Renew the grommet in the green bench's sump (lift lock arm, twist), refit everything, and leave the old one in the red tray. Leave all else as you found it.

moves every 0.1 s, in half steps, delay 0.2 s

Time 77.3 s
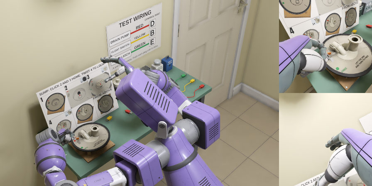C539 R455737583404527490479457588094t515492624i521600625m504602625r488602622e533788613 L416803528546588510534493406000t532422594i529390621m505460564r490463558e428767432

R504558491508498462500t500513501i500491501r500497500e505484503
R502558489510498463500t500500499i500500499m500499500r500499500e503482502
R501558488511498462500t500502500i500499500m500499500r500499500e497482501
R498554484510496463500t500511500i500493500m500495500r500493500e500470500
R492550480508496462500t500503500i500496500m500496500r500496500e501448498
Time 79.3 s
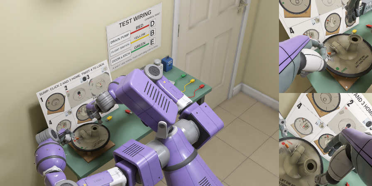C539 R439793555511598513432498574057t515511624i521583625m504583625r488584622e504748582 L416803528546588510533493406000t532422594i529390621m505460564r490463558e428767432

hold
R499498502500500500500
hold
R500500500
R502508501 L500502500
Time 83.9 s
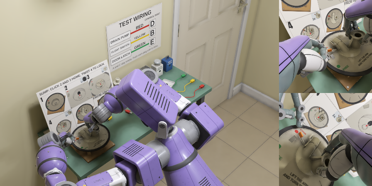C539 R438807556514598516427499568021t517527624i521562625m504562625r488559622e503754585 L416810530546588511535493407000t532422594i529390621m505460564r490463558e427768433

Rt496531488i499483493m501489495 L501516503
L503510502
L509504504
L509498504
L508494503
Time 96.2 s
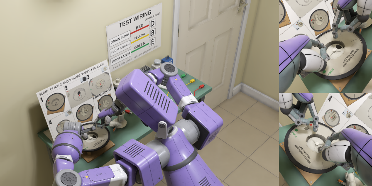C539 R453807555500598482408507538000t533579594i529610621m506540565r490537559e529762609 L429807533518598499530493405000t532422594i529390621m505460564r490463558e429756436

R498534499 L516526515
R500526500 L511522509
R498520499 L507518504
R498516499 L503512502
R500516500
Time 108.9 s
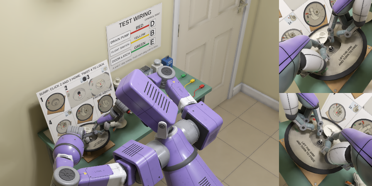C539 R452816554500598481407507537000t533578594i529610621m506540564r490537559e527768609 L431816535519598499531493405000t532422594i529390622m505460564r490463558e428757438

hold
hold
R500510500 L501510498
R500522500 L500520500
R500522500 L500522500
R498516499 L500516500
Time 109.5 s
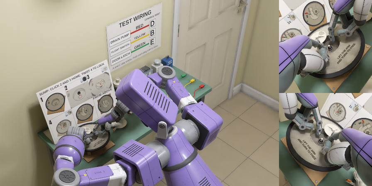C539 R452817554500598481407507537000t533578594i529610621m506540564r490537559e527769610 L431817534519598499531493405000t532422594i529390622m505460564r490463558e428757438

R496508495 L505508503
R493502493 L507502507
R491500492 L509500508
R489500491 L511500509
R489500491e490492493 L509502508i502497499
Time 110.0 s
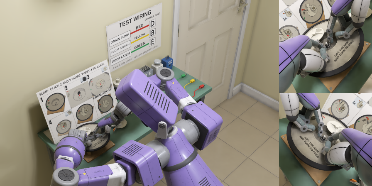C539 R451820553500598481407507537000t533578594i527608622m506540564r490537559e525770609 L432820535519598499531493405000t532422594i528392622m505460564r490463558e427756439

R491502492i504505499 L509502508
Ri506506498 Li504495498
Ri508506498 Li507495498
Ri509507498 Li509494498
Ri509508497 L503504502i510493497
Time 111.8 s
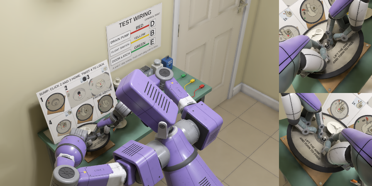C539 R450820553500598482408507539000t533578594i527606623m506540564r490537559e525769608 L432820535518598499533493406000t532422594i527393623m505460564r490463558e427755440

Ri514515492 L506494506i514487492
R493494496i513514492 L506494506i513487492
R493492496i514515492 L504494508
R497494498i513515491 L501494503i513486492
R499494502 L498494499
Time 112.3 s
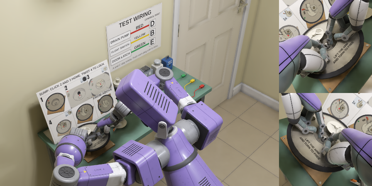C539 R451820553501598481408508539000t533578594i529607622m506540564r490537559e524769608 L432820535518598498533492406000t532422594i529392622m505460564r490463558e427754440

R499494502i512514492 Li512485491
Ri511515491
Ri510515491 Li510486491
Ri509513492 L498500506i507485492
R494498494 Li505484492
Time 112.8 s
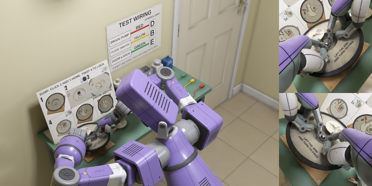C539 R452819554501598481408508539000t533578594i532612620m506540564r490537559e526769609 L432819535518598498532492406000t532422594i535392621m505460564r490463558e427756439

Ri499498501 Li502485493
Ri492490506 Li501486493
R502504504i491488507 L498500506i500486494
R502506504i494493504 L496504502i499486494
R506508506i495493504 L493504500i498485494
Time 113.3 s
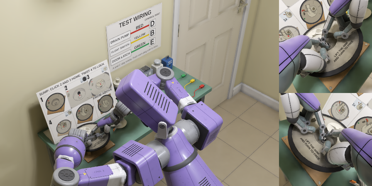C539 R451819553500598481407507537000t533578594i536621615m506540564r490537559e526769609 L432819534519598498531493405000t532422594i537391620m505460564r490463558e427756438

R506504509i496494503 L489504498i497485493
R506504509i495491504 L489502498i496488495
R506500506i499496502 L491502499i495489495
L496500499i495502501
Ri502502499 Li497510505
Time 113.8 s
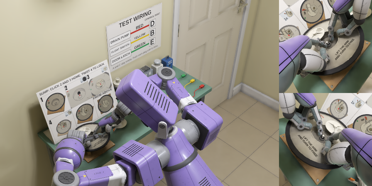C539 R452820554500598481407507537000t533578594i527608622m506540564r490537559e528770610 L431820534519598499531493405000t532422594i533377615m505460564r490463558e427759437

R500500500 Li498509504
Li500504501
Li500504500
Li500501499
L499500497i500499498
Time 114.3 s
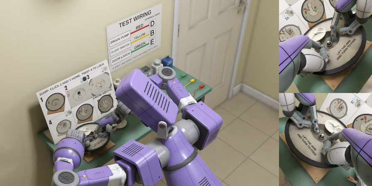C539 R453820555500598481407507537000t533578594i529610621m506540564r490537559e528770610 L430820534519598499531493405000t532422594i529390622m505460564r490463558e427758437

R500488500 L499488497i500498499
R500474500 L498472499
R499464502502498501500 L492458494
R497460501502494501500 L483448486
R488462499504486501500 L467444471
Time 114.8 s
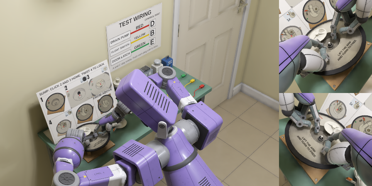C539 R453816554500598481407507537000t533578594i529610621m506540564r490537559e528767610 L430816533519598499531493405000t532422594i529390621m505460564r490463558e428758436

R478470497506478502500e494484494 L451448458
R471474497508472503500e488486490 L461466465
R469476496509468504500e485494490 L482488483
R468478498509468504500e485494490
R469480499508468503500e487494491
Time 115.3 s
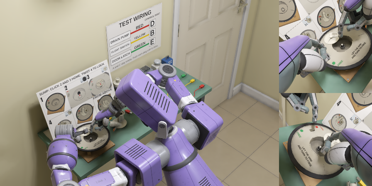C539 R449808554501599486403504523000t533578594i529610621m506540564r490537559e527764609 L422804526519598499531494405000t532422594i529390621m505460564r490463558e430765430

R479486498506478502500e491502496 L500500500
Re496506499
hold
hold
hold
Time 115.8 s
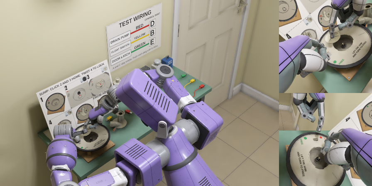C539 R442804554502600492400502501000t533578594i529610621m506540564r490537559e524764607 L421804526519598499531493405000t532422594i529390621m505460564r490463558e430765430

hold
Rt500499501i499500500
Rt499488513i496499501m500500501
Rt495464528i492498502m500501504r500501502
Rt490437530i491496502m500502507r500501504
Rt486425517i492496502m501501506r500502506
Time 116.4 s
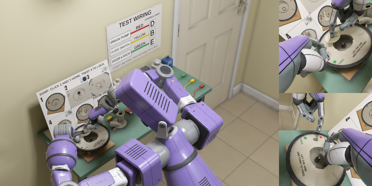C539 R443804554501600492400502501000t532566608i525610622m506540565r490538559e524764607 L421804526519598499531493405000t532422594i529390621m505460564r490463558e430765430

Rt487444503i494497501m501502507r500502506
Rt491468495m500502504
hold
Ri499500500
R498500499500498500500t499507501i499496501
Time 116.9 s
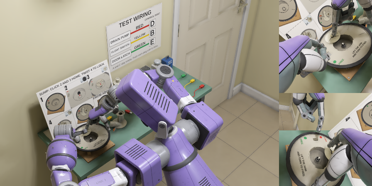C539 R443804554501600492400502501068t516491624i516606624m506543574r490540566e524764607 L421804526519598499531493405000t532422594i529390621m505460564r490463558e430765430

R494502498502494501500t500514502i500491502
R491506499502490501500t500517501i500489501
R491506499502490501500t500513500i500487500
R491506499503490502500t500511500i500489500
R491504499504490501500t500512500i500488500
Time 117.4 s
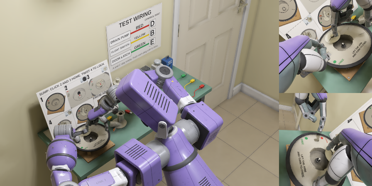C539 R441805554501600494400501495048t515505624i515592625m506544574r490540566e523765606 L421804526519598499531493405000t532422594i529390621m505460564r490463558e430765430

R490506501504490501500t500515500i500488500
R488506499502490501500t500512500i500488500
R489506498502488501500t500509500i500488500
R491504499503488502500t500508500i500488500
R491504499503490502500t500500499i500497499m500500499r500500499
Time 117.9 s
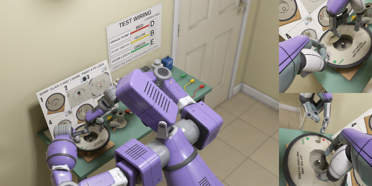C539 R438806554501600497401500485021t515523625i515574626m506544574r490540566e521767606 L421804526519598499531493405000t532422594i529390621m505460564r490463558e430765430

R491506499503490499500t500499500i500499500m501500500
R491506499503490499500t500499500i500499500
R490506501503490502500t500503500i500496500m500500499r500500499
R491504499503490502500t500501500i499499500m499500500r500500501
R491504499502490501500t500501500i500499500r500500501
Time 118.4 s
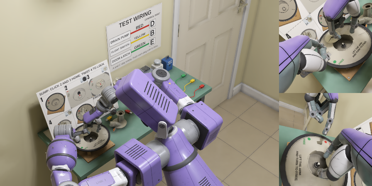C539 R436808554500600500403500475015t515525624i515568625m507543574r490540565e519768605 L421804526519598499531493405000t532422594i529390621m505460564r490463558e430765430

R491506499502490501500t500502500i500498500m500500499r500500499
R491506499502492501500i500498500m500500501r499500500e495498497
R493506500503494499500t500503499i500497499m501500500r500500499
R494506501503494499500t500501500i500499500m500500501r500500501
R496508499502494501500t500502500i500498500r501500500
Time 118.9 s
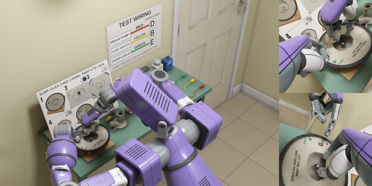C539 R433809554500600502405500467011t515528624i515565625m506543574r490540565e517769604 L421804526519598499531493405000t532422594i529390621m505460564r490463558e430765430

R496508499m500500499r500500499
R498508499502498501500t500500501i499500500m500500501r500500501
R498510499t500499500r500500501
R498510499500498500500i500501500r500500501
R500510500
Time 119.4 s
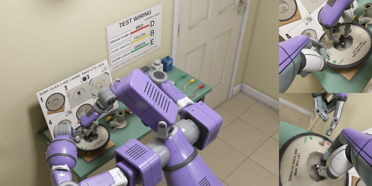C539 R432811554499600503407500464010t515529625i515565625m507543574r490540566e517770604 L421804526519598499531493405000t532422594i529390621m505460564r490463558e430765430

R500512500
R500520500
R500526500
R500526500
R500522500
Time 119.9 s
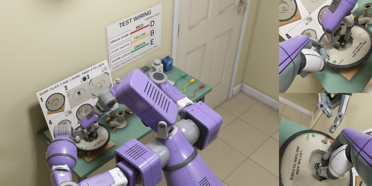C539 R432815554499600503407500464011t515528624i515565625m506543575r490540566e517772604 L421804526519598499531493405000t532422594i529390621m505460564r490463558e430765430

R502520501
R502514501
R500506500
hold
Rt500501500i500499500
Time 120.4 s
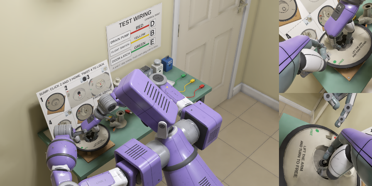C539 R433820554499600503407500464010t515528624i515565625m506543575r490540566e517776604 L421804526519598499531493405000t532422594i529390621m505460564r490463558e430765430

Rt500505500i500496500
hold
Ri500495500
Rt500499500i500499500
Rt500502499i500497499m500500498r500500499
Rm500500497r500500498
Rt500504499i500496499r500500497
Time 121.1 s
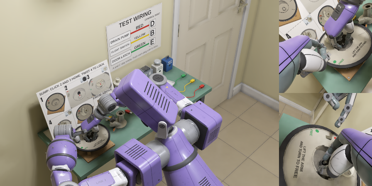C539 R432820554499600503407500464006t515531624i515562626m506543574r490540566e517776604 L421804526519598499531493405000t532422594i529390621m505460564r490463558e430765430

Rm500500498
hold
Rm500500499r500501499
Rm500500499
R500500500
R500496500
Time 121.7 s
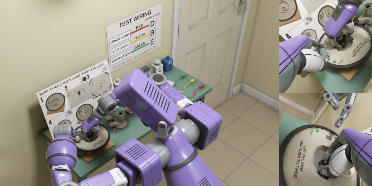C539 R432820554499600503407500464005t515532624i515562626m507544571r490541563e517776604 L421804526519598499531493405000t532422594i529390621m505460564r490463558e430765430

R500490500
R500486500
R500480500
R499470502
R502456504e506470499
R507448507502500501500
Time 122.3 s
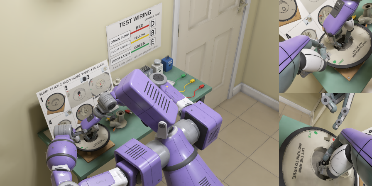C539 R432817554499600503407500464005t515532624i515561625m507544571r490541562e517774604 L421804526519598499531493405000t532422594i529390621m505460564r490463558e430765430

R520452520503500502500
R535462538506498502500
R552476556508498503500
R563490568509498504500
R569498577511496505500e587502539
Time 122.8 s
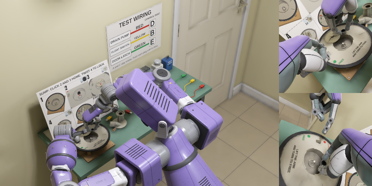C539 R437805558497600506407500463005t515532624i515561625m507544571r490541562e522768606 L421804526519598499531493405000t532422594i529390621m505460564r490463558e430765430

R572500579511496505500
R574500580512496503500
R574500580512496503500
R572502579512496503500e595512515
R572504579512498503500e597512509
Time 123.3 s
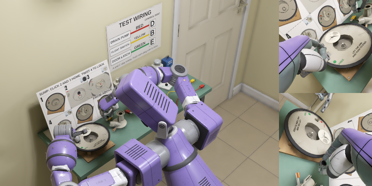C539 R457804581491598517408499460005t515532624i515561625m507544571r490541562e551770617 L421804526519598499531493405000t532422594i529390621m505460564r490463558e430766430

R572502579511498505500e597514502
R572502579511498505500e594516495
R574500580511496505500e591514489
R573502577512496503500
R573502577512498503500
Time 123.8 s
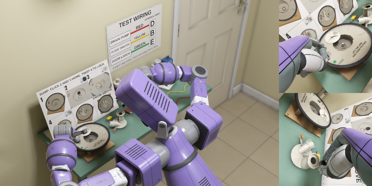C539 R477804603486595527409499458005t515532624i515561625m507544571r490541562e577774617 L421804526519598499531493405000t532422594i529390621m505460564r490463558e430765430

R574502573511498505500
R578502564511498505500
R585504549512496503500
R592510535512496503500
R591516522509498504500
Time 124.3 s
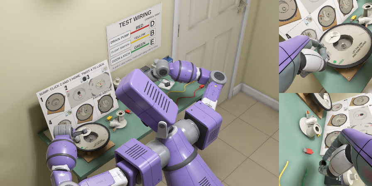C539 R498805623480591537411499455005t515532624i515561625m507544571r490541562e600779609 L421804526519598499531493405000t532422594i529390621m505460564r490463558e430765430

R580528512508498503500
R560540506506498502500
R537534503504500501500
hold
hold
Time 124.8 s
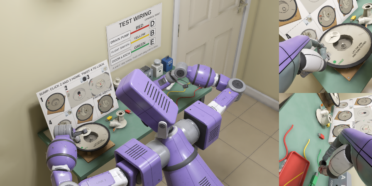C539 R518812627477587544412500453005t515532624i515561625m507544571r490541562e618781596 L421804526519598499531493405000t532422594i529390621m505460564r490463558e430765430

Rt501503500
R500502500
R501518498
R502542497
R505550496
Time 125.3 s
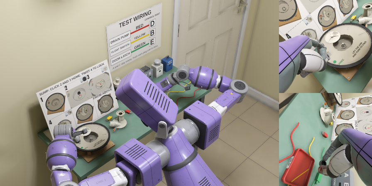C539 R519812627477587544412500453005t515532624i515561625m507544571r490541562e618781595 L421804526519598499531493405000t532422594i529390621m505460564r490463558e430765430

R503544495
R502534497
R501526498
R500520500
R500516500
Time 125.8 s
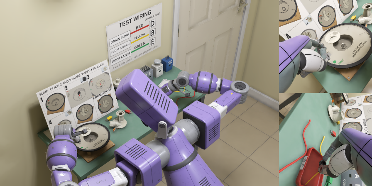C539 R519823626477587544412500453005t515532625i515561625m507544571r490541562e620781594 L421804526519598499531493405000t532422594i529390621m505460564r490463558e430765430

R500510500
Rt500503499i500498499
Rt500501500i500499500
Rt500499500i500501500
Ri500501500
